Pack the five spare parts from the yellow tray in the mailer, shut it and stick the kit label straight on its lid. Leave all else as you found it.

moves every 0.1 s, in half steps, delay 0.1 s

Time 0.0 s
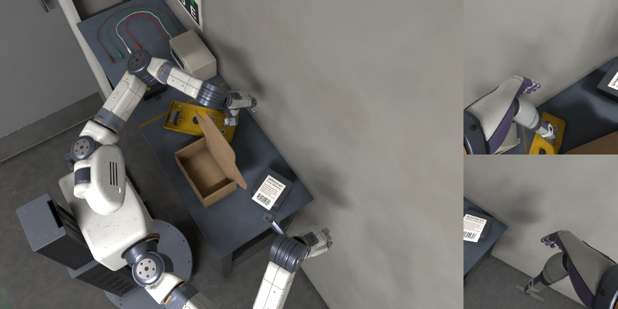C565 R557784314500600500584500554096t515488623i521606624m504606625r487607622l472604602e511788242 L512793426500600500416500446096t515512623i521394624m504394625r487393622l472396602e430774462

hold
R500498500 L500498500
R500492500e500492500 L500492500e500492500
R500484500e500484500 L500484500e500482500
R500476500e500474500 L500474500e500474500
R500468500e498468500 L500468500e500468500
R500460500e500462500 L500460500e500462500
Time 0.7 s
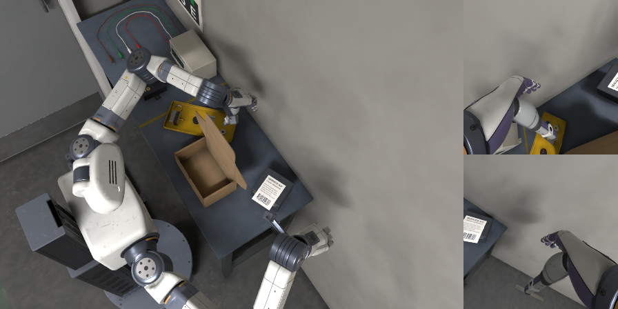C565 R557780314500600500584500554096t515488623i521606624m504606625r487607622l472604602e511783242 L512789426500600500416500446096t515512623i521394624m504394625r487393622l472396602e430769462

R500454500e502458502 L500454500e500456500
R500446500e503452505 L500446500e500452498
R500452500e502456502 L498452500e500456498
R500458500e502460502 L500458500e500460500
R500460500e500460500 L500462500e500460500
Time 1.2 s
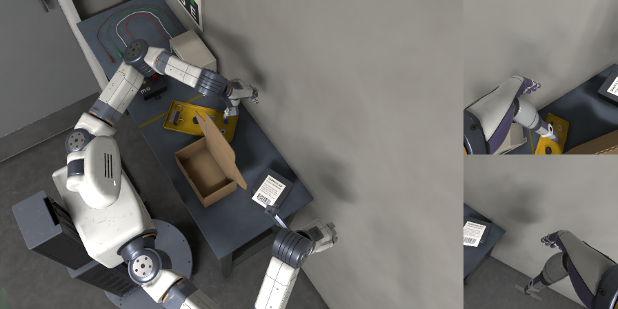C565 R557768314500600500584500554096t515488623i521606624m504606625r487607622l472604602e512772243 L511776426500600500416500446096t515512623i521394624m504394625r487393622l472396602e430757462

R500462500e500460500 L500462500e500460500
R500460500e500460500 L500460500e500460500
R500460500e500460500 L500460500e500460500
R500460500e500460500 L500462500e500462500
R500462500e500462500 L500462500e500462500
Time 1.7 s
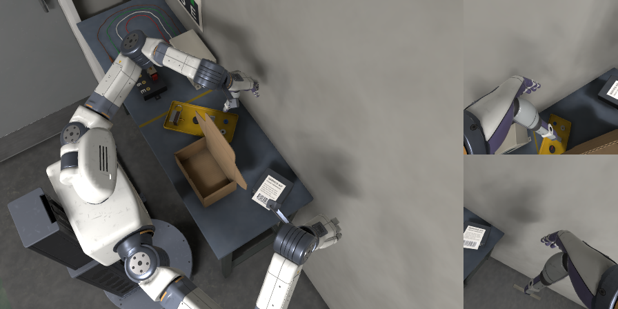C565 R557758314500600500584500554096t515488623i521606624m504606625r487607622l472604602e512761243 L512766426500600500416500446096t515512623i521394624m504394625r487393622l472396602e430747462

R500462500e500462500 L500462500e500462500
R500460500e500460500 L500460500e500460500
R500460500e500460500 L500460500e500460500
R500460500e500460500 L500460500e500460500
R500464500e498460498 L500462500e500462500
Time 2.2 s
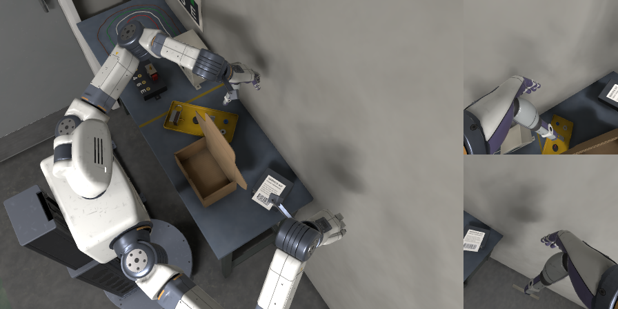C565 R557748314500600500584500554096t515488623i521606624m504606625r487607622l472604602e512751243 L512756426500600500416500446096t515512623i521394624m504394625r487393622l472396602e430737462

R500464500e500462500 L500462500e500462500
R500460500e500462500 L500462500e500462500
R500462500e500462500 L500464500e500462500
R500462500e500462500 L500464500e500462500
R500464500e500462500 L500462500e500462500
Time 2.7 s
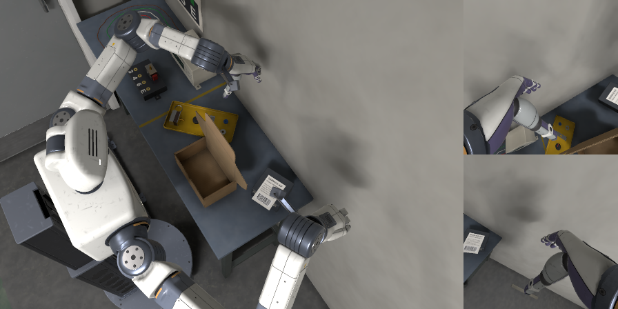C565 R557737314500600500584500554096t515488623i521606624m504606625r487607622l472604602e512741243 L512745426500600500416500446096t515512623i521394624m504394625r487393622l472396602e430727462

R500462500e500462500 L500460500e500462500
R500462500e500462500 L500460500e500462500
R500462500e500462500 L500462500e500462500
R500464500e500462500 L500464500e500464502
R500458500e500458500 L500458500e500458500
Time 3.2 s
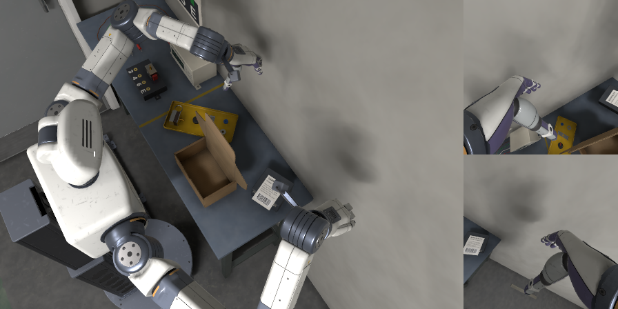C565 R557728314500600500584500554096t515488623i521606624m504606625r487607622l472604602e512732243 L512736426500600500416500446096t515512623i521394624m504394625r487393622l472396602e430717462

R500456500e500456500 L500458500e500458500
R500458500e500458500 L500460500e500458500
R500460500e500460500 L500460500e500460500
R500460500e500460500 L500458500e500458500
R500460500e500460500 L500460500e500460500
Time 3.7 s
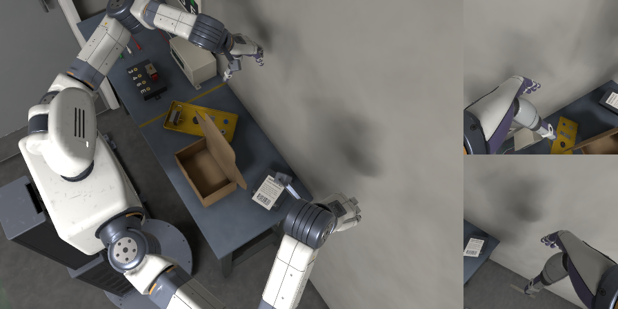C565 R557717314500600500584500554096t515488623i521606624m504606625r487607622l472604602e512721243 L512725426500600500416500446096t515512623i521394624m504394625r487393622l472396602e430706462

R500460500e500458500 L500460500e500460500
R500460500e500460500 L500460500e500460500
R500464500e498462498 L500464500e500462502
R500470500e495462493 L500472500e497464504
R500480500e495472493 L500480500e497474504
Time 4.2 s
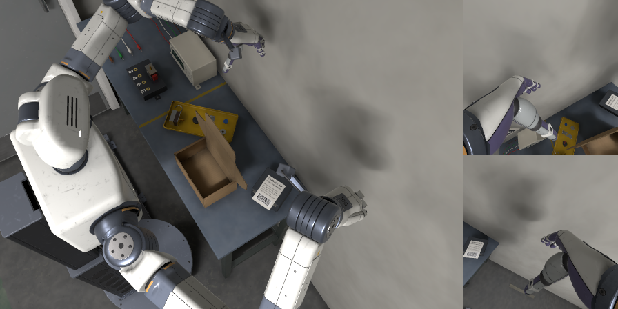C565 R557707315500600500584500554096t515488623i521606624m504606625r487607622l472604602e512710242 L512715426500600500416500446096t515512623i521394624m504394625r487393622l472396602e430696462

R500490500
R500496500 L500496500
hold
hold
hold
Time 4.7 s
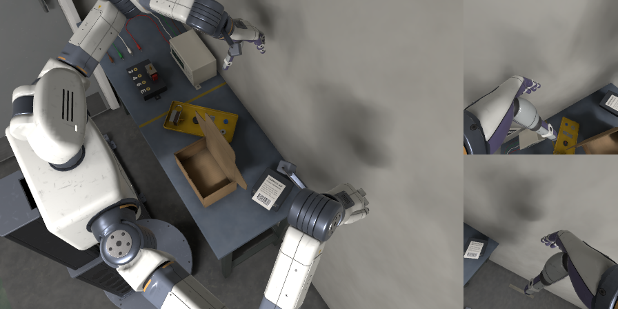C565 R557705315500600500584500554096t515488623i521606624m504606625r487607622l472604602e511709242 L512714426500600500416500446096t515512623i521394624m504394625r487393622l472396602e430695462

L500498500
hold
B500508500
B500523500
B500538500
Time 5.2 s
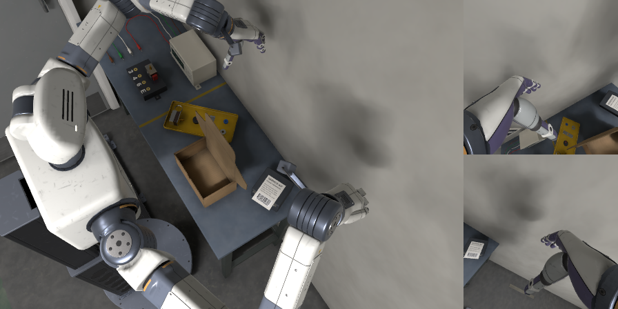C565 R556706316499600501584500554096t515488623i521606624m504606625r487607622l472604602e509709245 L511714427500600501416500446096t515512623i521394624m504394625r487393622l472396602e428695465

B500545500
B500542501
B500530501
hold
hold
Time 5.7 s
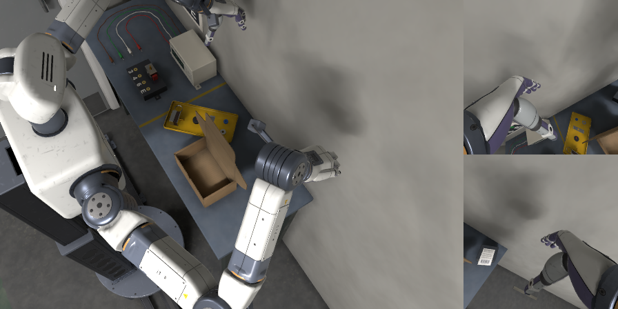C565 R544704336501600499584500554096t515488623i521606624m504606625r487607622l472604602e500709261 L498714447501600499416500446096t515512623i521394624m504394625r487393622l472396602e418695481

hold
hold
hold
hold
hold
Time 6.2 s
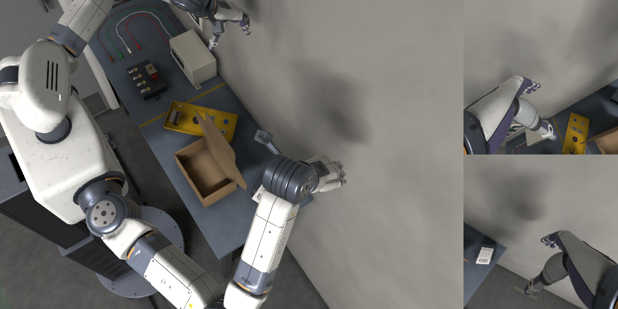C565 R546705332500600500584500554096t515488623i521606624m504606625r487607622l472604602e500709260 L500714444500600500416500446096t515512623i521394624m504394625r487393622l472396602e419695479

hold
hold
hold
hold
hold
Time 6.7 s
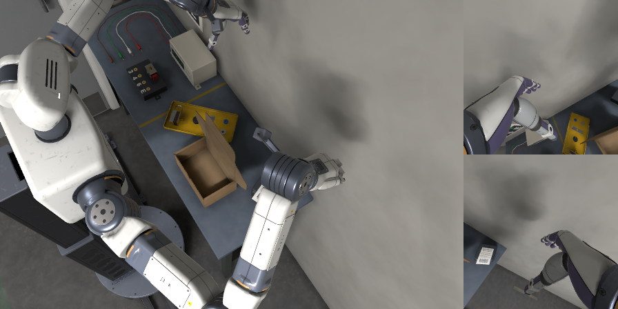C565 R546706332500600500584500554096t515488623i521606624m504606625r487607622l472604602e500709260 L501714443500600500416500446096t515512623i521394624m504394625r487393622l472396602e419695480

R497502508498498500500
R499508504498496500500
R504514503498494502500
R503518505498490502500
R502524511498488502500e505512505
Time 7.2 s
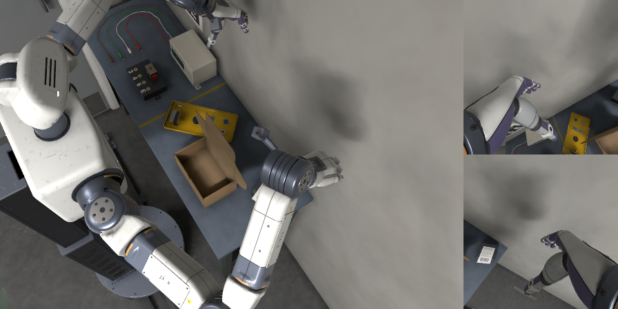C565 R546708333499600498582502557096t515488623i521606624m504606625r487607622l472604602e501709260 L500714443500600500416500446096t515512623i521394624m504394625r487393622l472396602e419695480

R500528514496486501500e507522505
R500534514495482503500e507524505
R500538514495480503500e505520505
R502544514495478503500e504520503
R502548514495476503500e506524503
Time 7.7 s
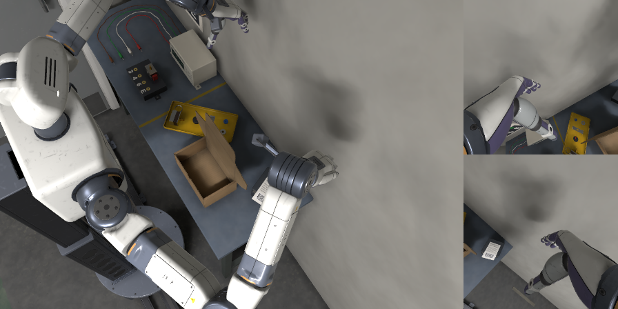C565 R546717337498600494571506570096t515488623i521606624m504606625r487607622l472604602e502715261 L500714444500600500416500446096t515512623i521394624m504394625r487393622l472396602e419695480

R500550514497476504500e504530503 Le500498500
R498556514497474504500e501534504
R496560514497474504500e500534502
R494562513497472504500e496534497
R492564511499472504500e494536497
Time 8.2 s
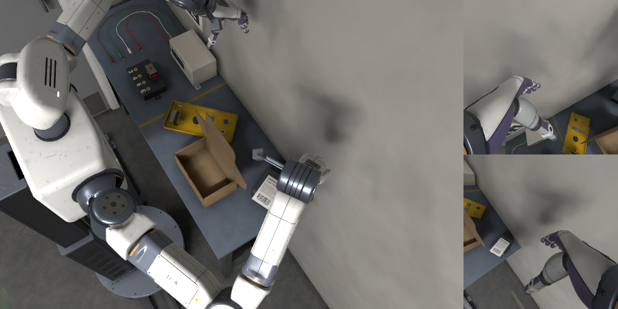C565 R545732340496599491553510584096t515488623i521606624m504606625r487607622l472604602e502723262 L500714444500600500416500446096t515512623i521394624m504394625r487393622l472396602e419695480

R493564507501472504500e492538497
R491568505501474504500e490540496
R489568502502474502500e487540494
R488568500502474502500e485542494
R488568498504474503500e483536491
